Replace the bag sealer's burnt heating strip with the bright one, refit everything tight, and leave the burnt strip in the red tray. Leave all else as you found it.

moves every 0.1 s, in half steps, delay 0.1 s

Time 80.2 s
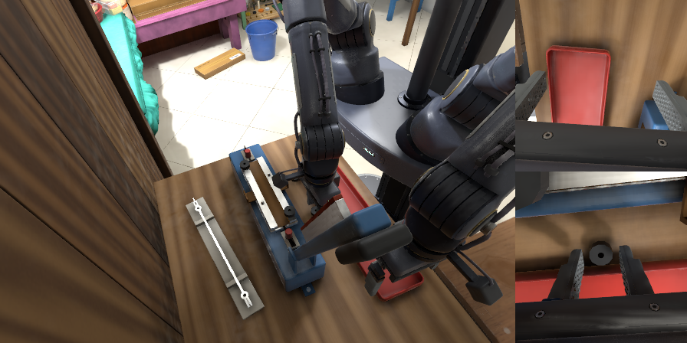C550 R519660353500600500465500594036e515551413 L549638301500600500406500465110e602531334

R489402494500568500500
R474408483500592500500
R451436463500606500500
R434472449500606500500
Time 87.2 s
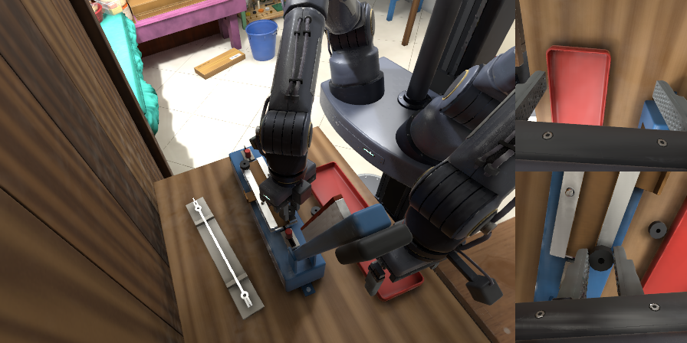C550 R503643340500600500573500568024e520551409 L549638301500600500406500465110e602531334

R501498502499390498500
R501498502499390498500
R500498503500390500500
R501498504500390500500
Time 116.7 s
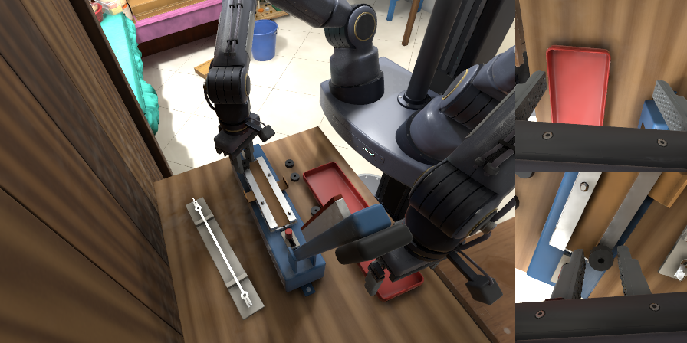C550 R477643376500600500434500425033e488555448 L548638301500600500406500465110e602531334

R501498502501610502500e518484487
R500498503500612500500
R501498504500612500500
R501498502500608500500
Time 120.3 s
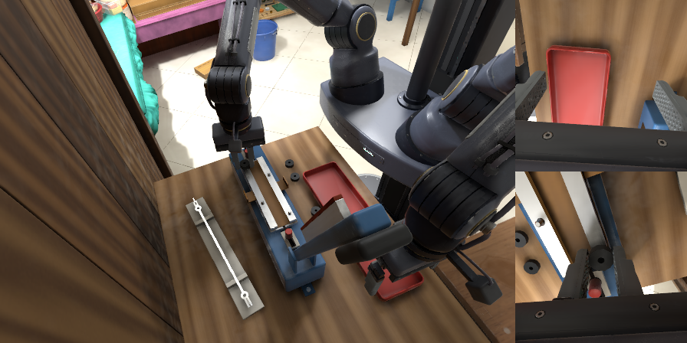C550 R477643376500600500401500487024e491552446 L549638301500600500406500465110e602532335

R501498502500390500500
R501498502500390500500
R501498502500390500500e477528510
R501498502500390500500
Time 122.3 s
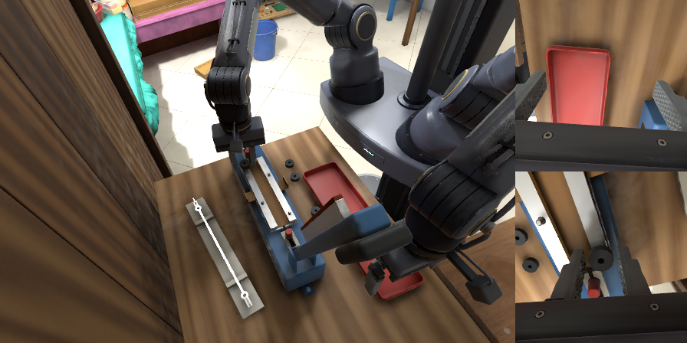C550 R477643376500600500400500494033e492551445 L549638301500600500406500465110e602531334

R503498503500608500500e518486487
R501498502500606500500
R500500503500610500500
R501498502500610500500
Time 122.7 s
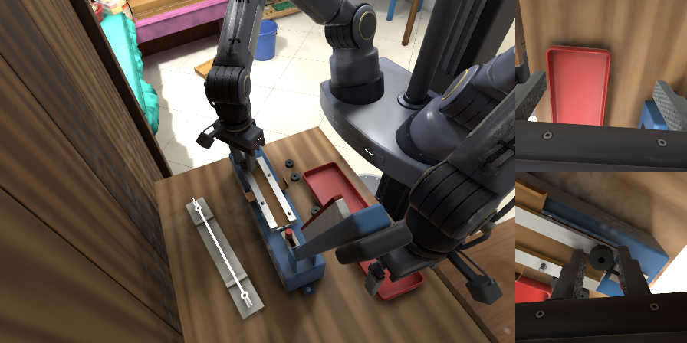C550 R478643376500600500427500569033e497547442 L549638301500600500406500465110e602531334

R503498503500610500500
R501498502500608500500
R500498503500608500500e521490484
R500498503500610500500
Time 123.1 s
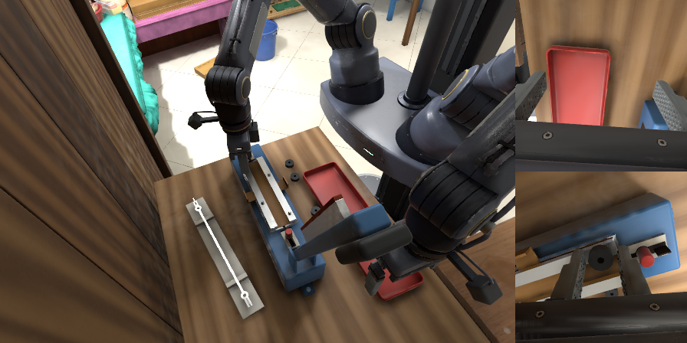C550 R478643376501600500501500600033e502544438 L549638301500600500406500465110e602531334

R503500503500610500500
R501498502501608502500
R501498502501606502500
R501498502498608501500e521492482
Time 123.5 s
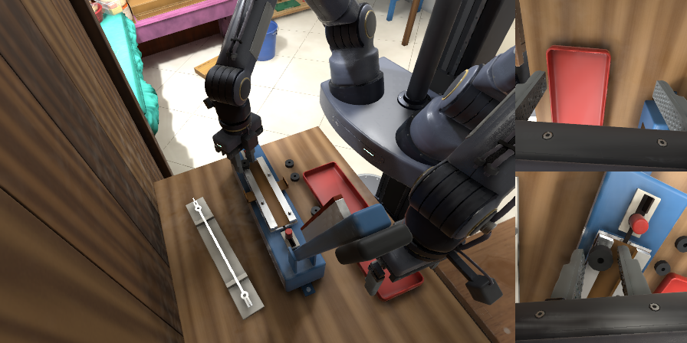C550 R478643376501600500574499568033e508541434 L549638301500600500406500465110e602531334

R501500502498608501500
R500498503500602500479
R501498502500568500500
R501498502500530500500
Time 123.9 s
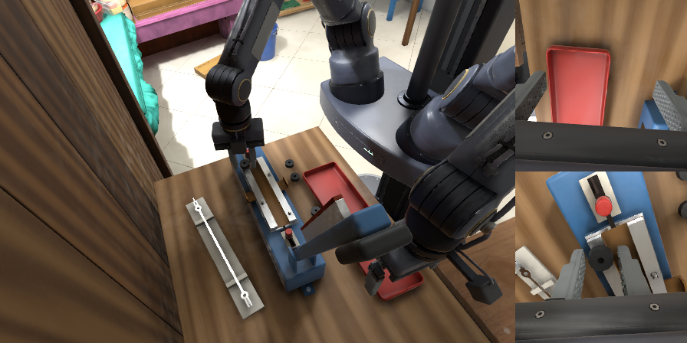C550 R478643376500600500600500503033e513540430 L549638301500600500406500465110e602531334

R501500504
hold
hold
hold
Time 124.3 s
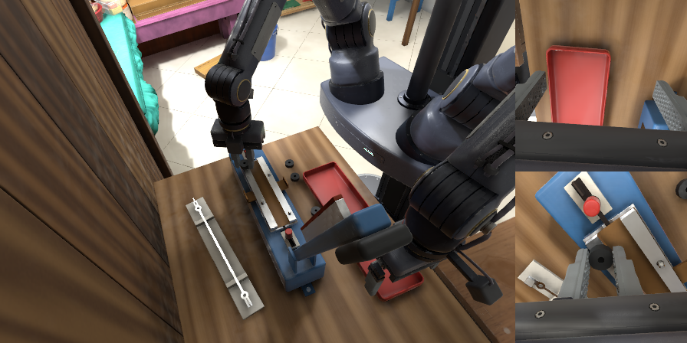C550 R477642376500600500598500481023e515539429 L549638301500600500406500465110e602531334

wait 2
R503500503500454500500
R503500503500410500500
R501500504500396500500
R501498504500392500500
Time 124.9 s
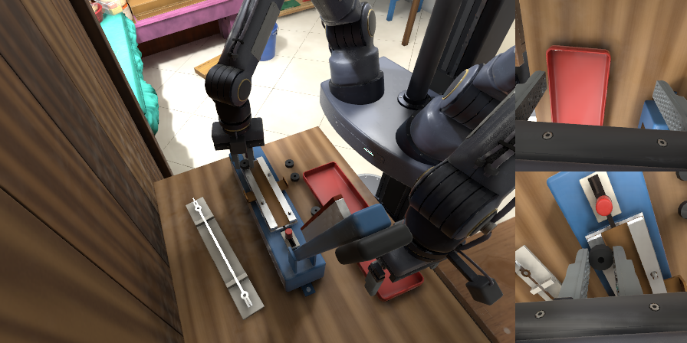C550 R477642376500600500599500513023e512540431 L549638301500600500406500465110e602531334

R501498504500392500500e467512523
R500498503500392500500
R500498503499394498500
R500498503499394498500
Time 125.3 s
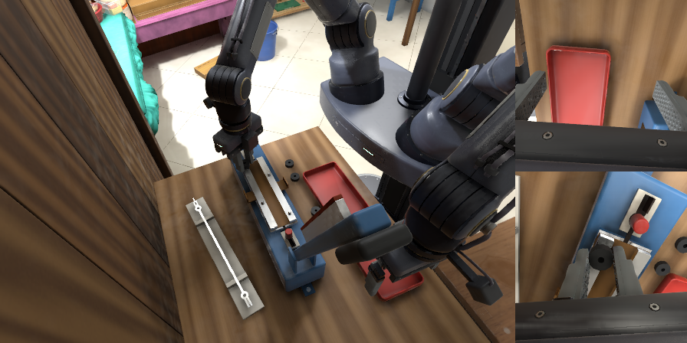C550 R478642376500600500558500582023e506542436 L549638301500600500406500465110e602531334

R500498503500392500500
R500498503500394500500
R500498503500392500500
R500498503500392500500e472520519
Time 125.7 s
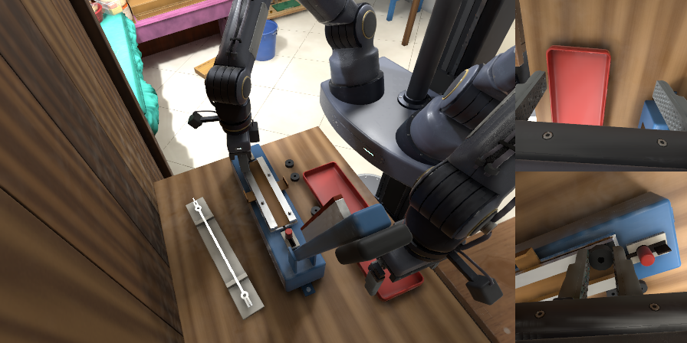C550 R478642376500600500483500598023e501544439 L549638301500600500406500465110e602531334

R500498503500394500500
R501498502500392500500
R501498502500392500500
R501498502500392500500
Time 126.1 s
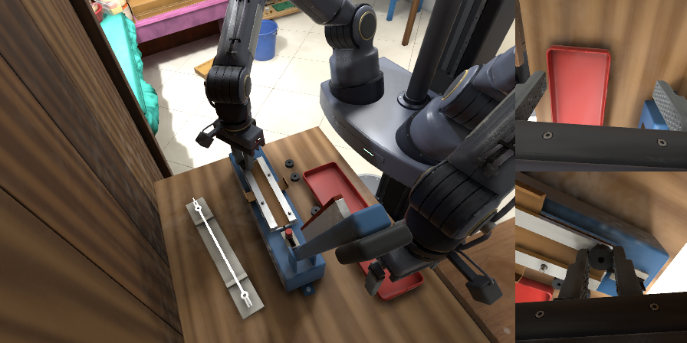C550 R478642376500600500416500555023e496548443 L549638301500600500406500465110e602532335

R501498502500392500500
R501496502500394500500
R501496502500394500500e475524514
R501496502500392500500
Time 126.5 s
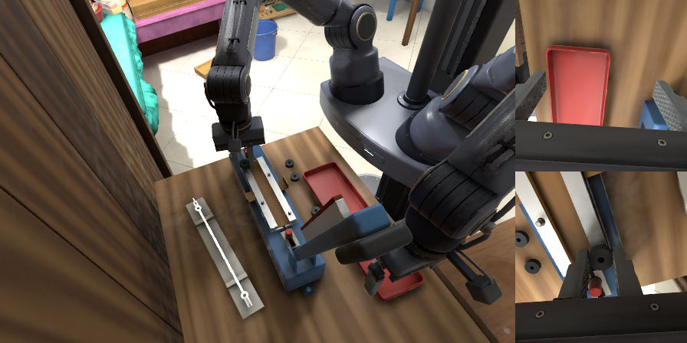C550 R477642376500600500402500478023e492552446 L548638301500600500406500465110e602531335

R501496502500394500500
R501496502500392500500
R501500502499394498500
R501500502499394498500
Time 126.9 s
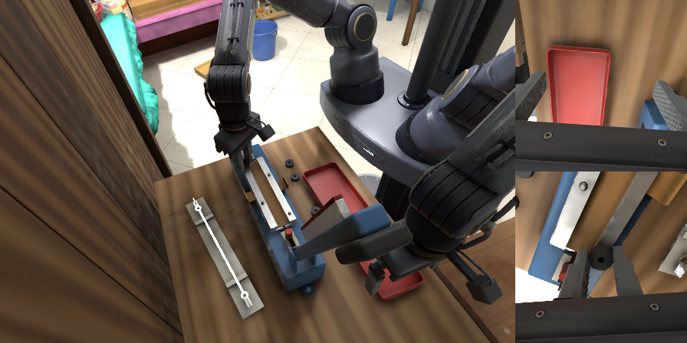C550 R477642376499600500449500414023e487556449 L549638301500600500406500465110e602531334

R501500502500392500500e480528510
R503498503500392500500
R501498502500392500500
R501498502500398500500
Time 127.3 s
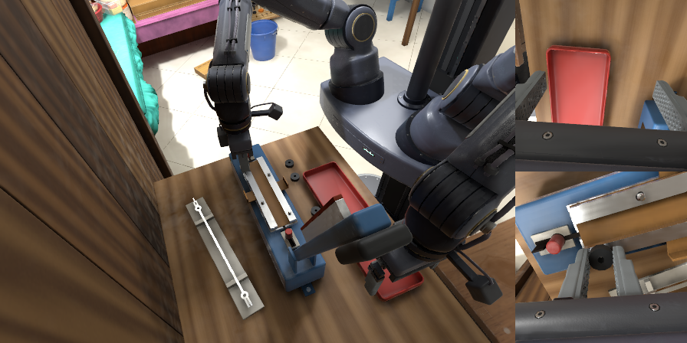C550 R477642376500600500516500401023e483562451 L549638301500600500406500465110e602531334

R501496502500438500500
R501496502500478500500
hold
R501498502
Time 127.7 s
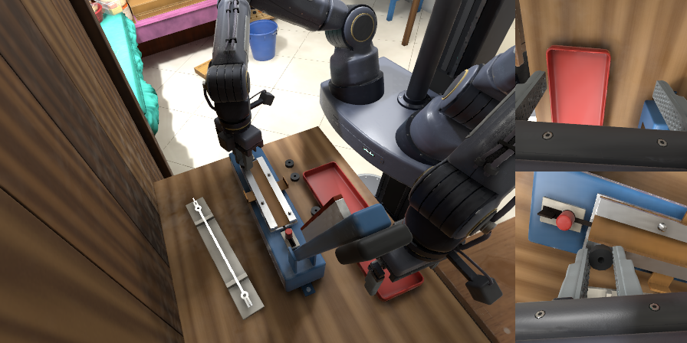C550 R477642376500600500568500427023e482564452 L549638301500600500406500465110e602531334

hold
hold
R502480506500504500500
R506464513500514500500
R517468528498542501500e512472526
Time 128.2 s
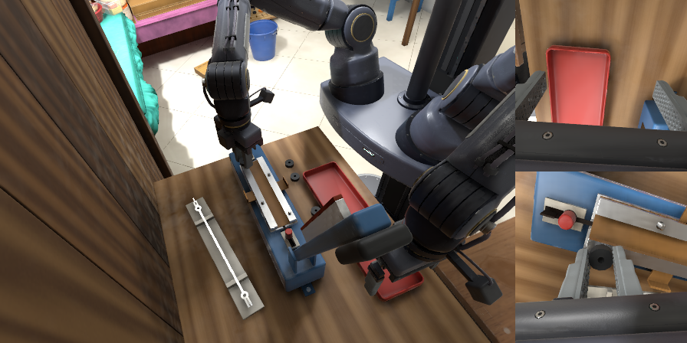C550 R478640376500600500568500426023e482563452 L548638301500600500406500465110e602531334

R526482541500574500500e518466535
R529492549500594500500e525458534
R531498550500606500500
R532500552500612500500
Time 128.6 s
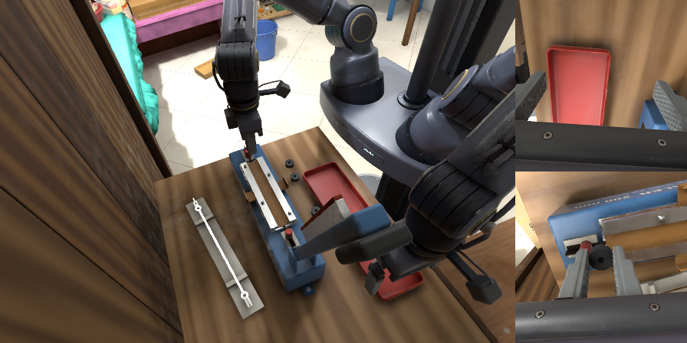C550 R483636385499600500515500401023e486555459 L549638301500600500406500465110e602531334

R531498550500614500500
R531498550500614500500
R531498553499614498500
R532500552499614498500
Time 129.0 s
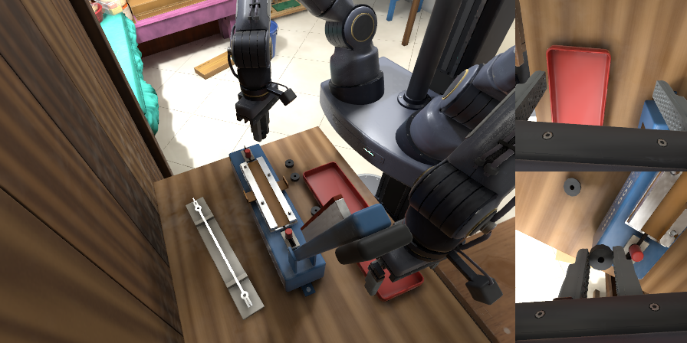C550 R490636395499600500435499424023e496544465 L549638301500600500406500465110e602531334

R531502550502612499500e541468522
R529508549502614499500e538472519
R527518546500614500500e535476512
R522532537500612500500
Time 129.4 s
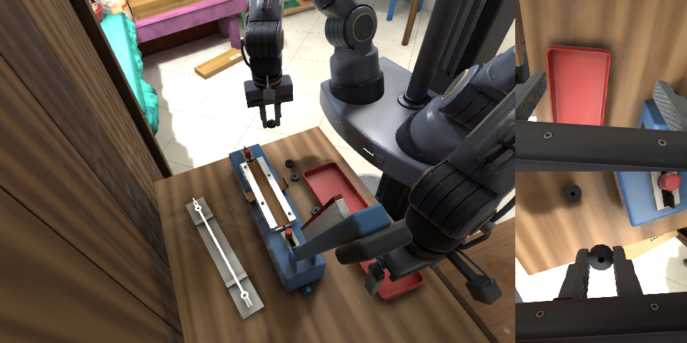C550 R496637406500600500400500499023e506536470 L549638301500600500406500465110e602531334

R517542528500610500500
R510550515500610500500
R505554506500608500500
R503554503500584500500
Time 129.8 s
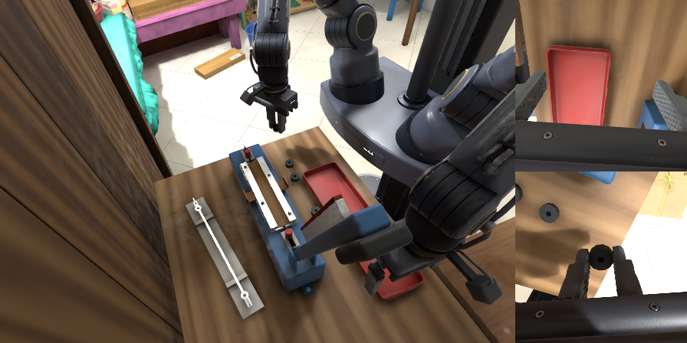C550 R499647411500600500432500573023e509534467 L549638301500600500406500465110e602531334

R501556502500560500500
R501556502500532500500
R501552502
R501542502
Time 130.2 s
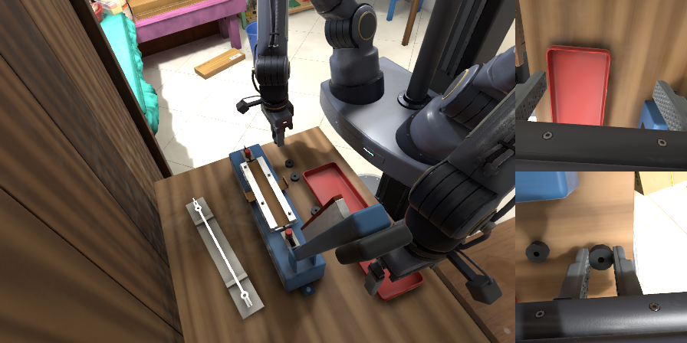C550 R499658411501600501464500593023e505537457 L549638301500600500406500465110e602531334

R501528502498500501513
R501514504
hold
hold
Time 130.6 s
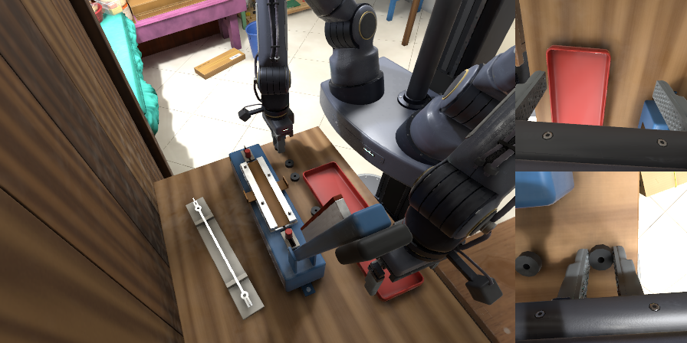C550 R499665411500600500465500594032e502540452 L549638301500600500406500465110e602531334

hold
hold
R500482500 L495496518
R500464500e509488529 L486494539
R501446502e519480542 L475494562
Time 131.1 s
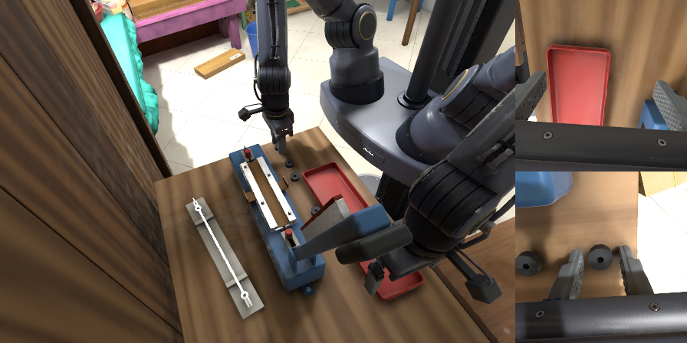C550 R499664411500600500465500594036e502539453 L548638302500600500406500465110e602531335

R500436503500496500492 L465496581
R500432503500478500500 L460498594
R497434503500458500500 L458498598
R490438506500428500500 L458498601
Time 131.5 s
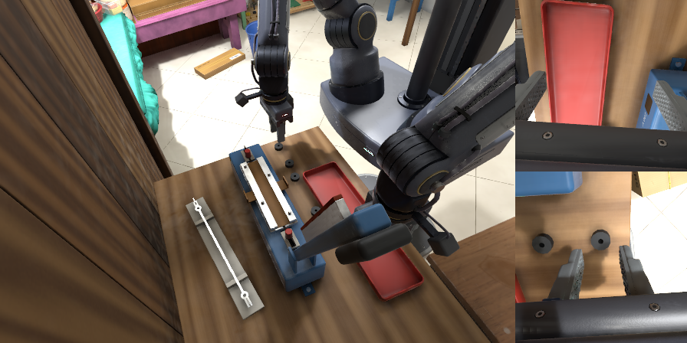C550 R499651411500600500458500591036e508534463 L541637318500600500406500465110e600530337

R478444511500404500500 L458498598
R465452518500390500500 L455500601
R456464523500386500500 L451500599
R453480523500388500500 L441500587
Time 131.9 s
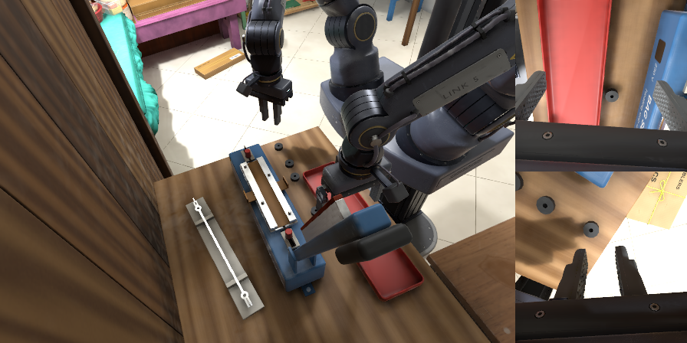C550 R495640412500600500417500556028e511533473 L533637337500600500406500465110e593530338

R455490521500396500500 L426498573
R465496518501420502500 L412498554
R478500511501448502500 L403498535
R491500505500474500500 L404500518
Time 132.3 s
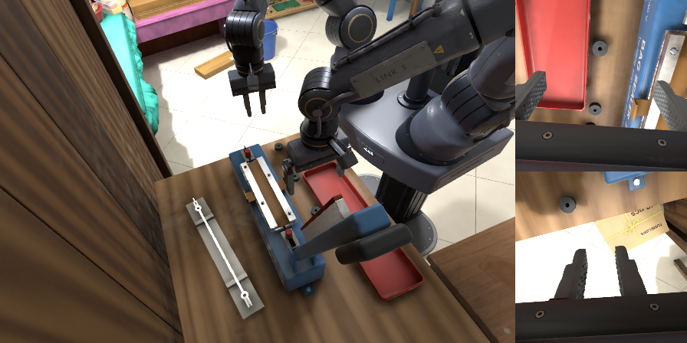C550 R485636418500600500403500476028e509535479 L516637356500600500406500465110e577533339

R498498501500490500500 L407500507
R503498500 L421502501
L439504500
L463510500
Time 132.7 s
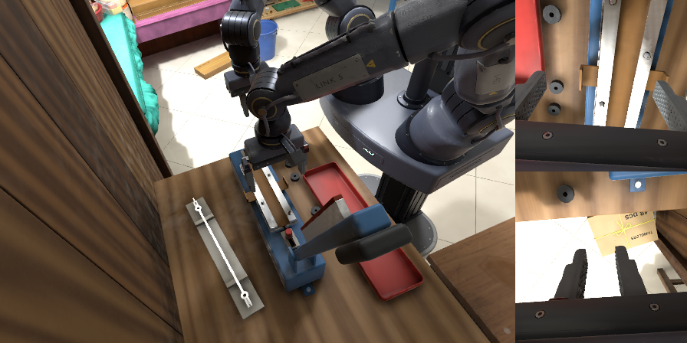C550 R483636418500600500407500464028e508535479 L496637358500600500406500465110e561540340

L484516500
L497512500
hold
hold
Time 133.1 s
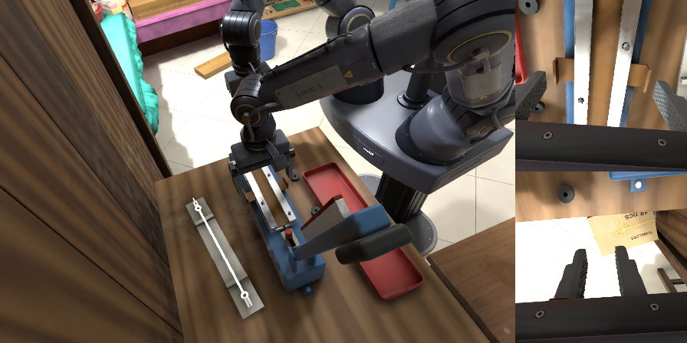C550 R483636418500600500407500464028e508535479 L490640358500600500406500465110e556543341

hold
hold
L503498500
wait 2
L503514500
L503532500
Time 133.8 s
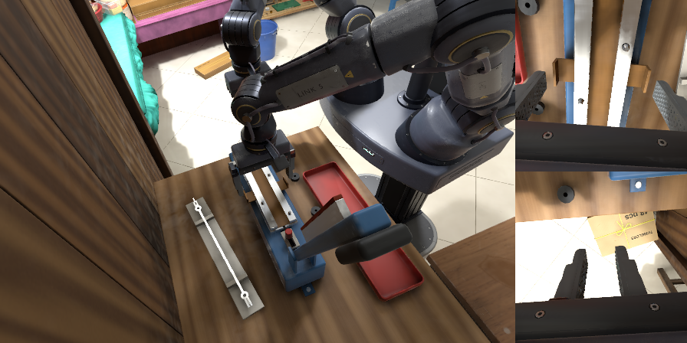C550 R483636418500600500407500464028e508535479 L490640358500600500406500465110e557543340

R502500499 L503540500
L503538500
R503498500 L503528500
L503518500
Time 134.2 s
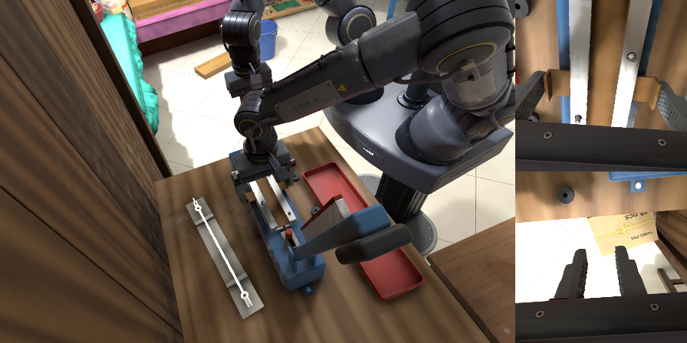C550 R483636418500600500407500464028e508535479 L490648358500600500406500465110e553546340

L503508500
hold
hold
L501498502500500500486
hold
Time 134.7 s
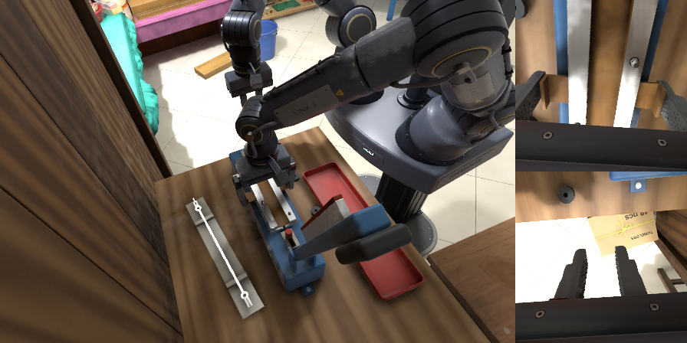C550 R483636418500600500407500464028e508535479 L491650358500600500406500465110e552547340

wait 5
L502498499500500500490
hold
hold
hold
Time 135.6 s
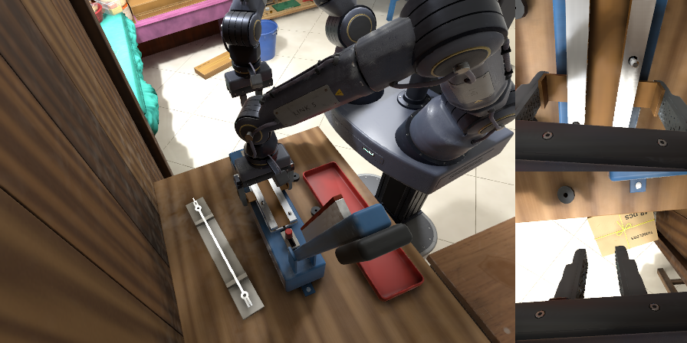C550 R483636418500600500407500464028e508535479 L490650358500600500406500465103e552547340

hold
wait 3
L501492502
L501488502
L503486500
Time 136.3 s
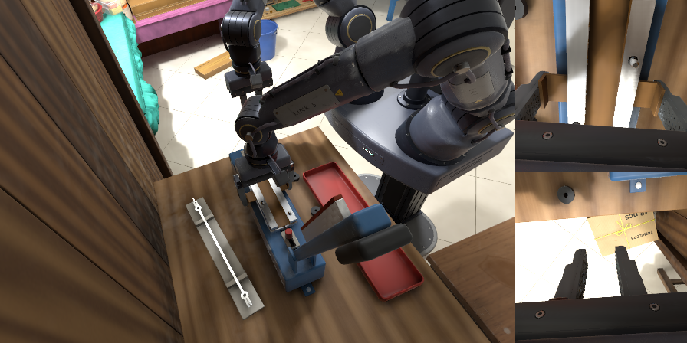C550 R483636418500600500407500464028e508535479 L490650358500600500406500465103e552547340

L503488500
L503488500
L501488502
L501488502
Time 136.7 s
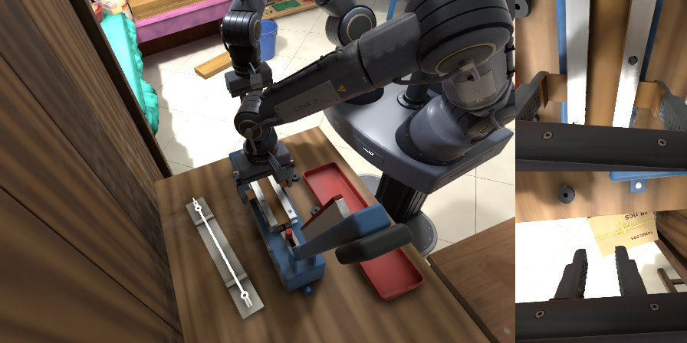C550 R483636418500600500407500464028e508535479 L490648358500600500406500465103e553546340

L502488499
L502486499
L503486500
L501488502
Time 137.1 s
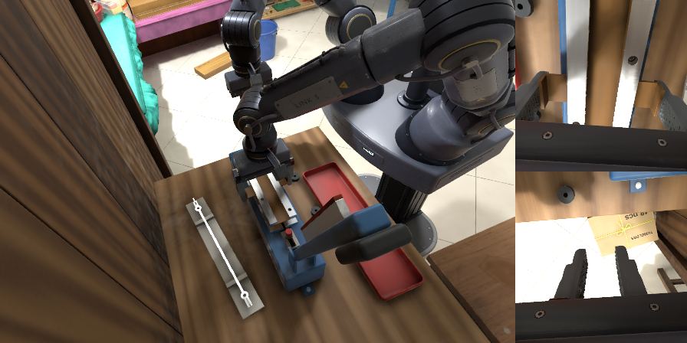C550 R483636418500600500407500464028e508535479 L490646358500600500406500465103e554545340

L501492502
L503494500
hold
hold
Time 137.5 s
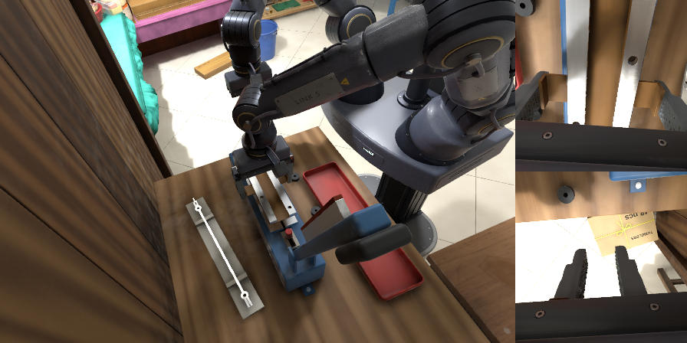C550 R483636418500600500407500464028e508535479 L490644358500600500406500465103e555544340

hold
hold
hold
L502500499
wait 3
L503482500
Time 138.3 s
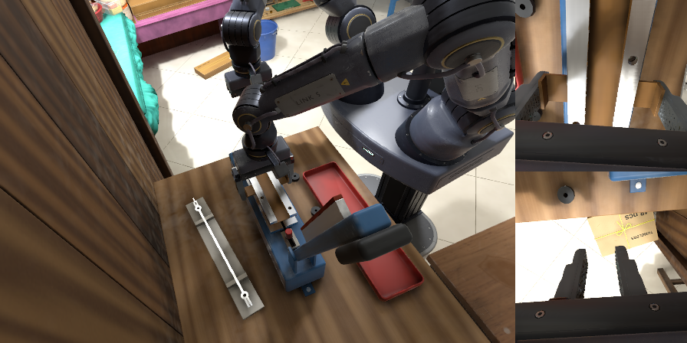C550 R483636418500600500407500464028e508535479 L490644358500600500406500465103e555544340

L507468502
L525466502
L549474502
L575486503
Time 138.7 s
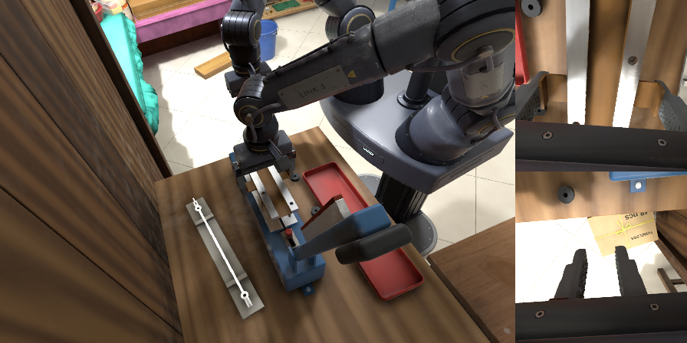C550 R483636418500600500407500464028e508535479 L493640358500600500406500465103e558542340

L591494503
L599498498
L607498488
L600498468
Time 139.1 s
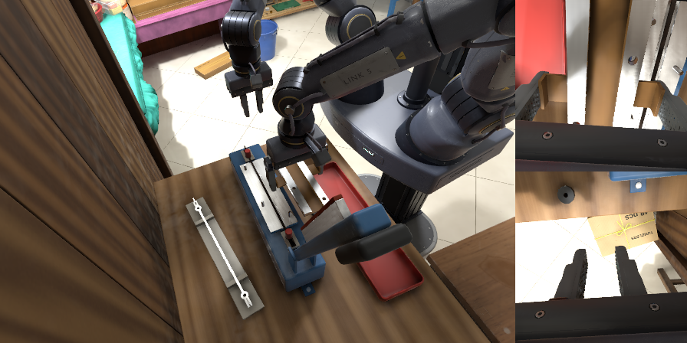C550 R483636418500600500407500464028e508535479 L511638358500600500406500465103e573534340

L588498449
L574498430
R500500497 L562498413
R500500482e483510493 L551498407
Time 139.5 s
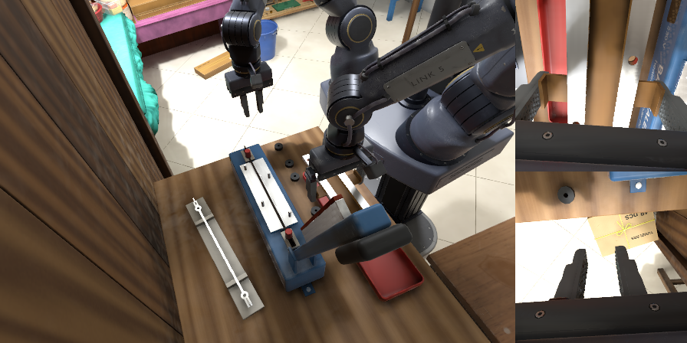C550 R483636418500600500407500464028e508535479 L530638347500600500406500465103e591530339

R497498463 L547498405
R491498441 L546498404
R489498421 L545498402
R490500413 L544498408
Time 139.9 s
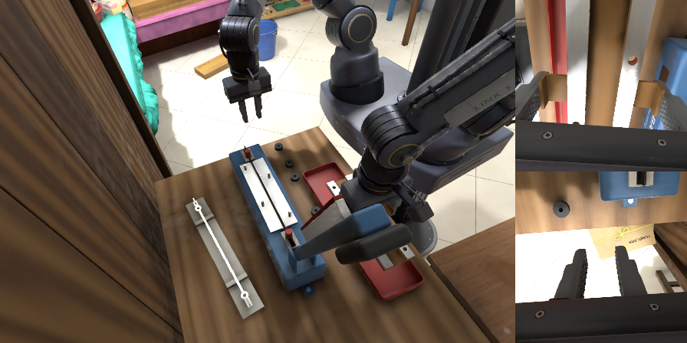C550 R482636412500600500407500464028e503538475 L539638329500600501406500465103e600529339

R490500416 L539496415
R492502430 L533496428
R494506444 L529498442
R496514469 L521498460
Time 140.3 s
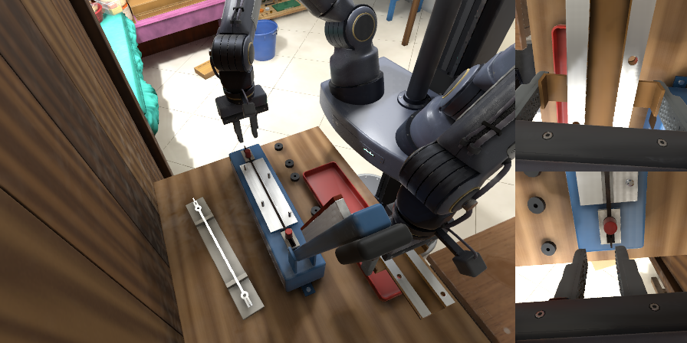C550 R480636392500600501407500464028e496544461 L549638308500600500406500465103e603530337

R499518490 L514498474
R500512500 L506496489
hold
hold
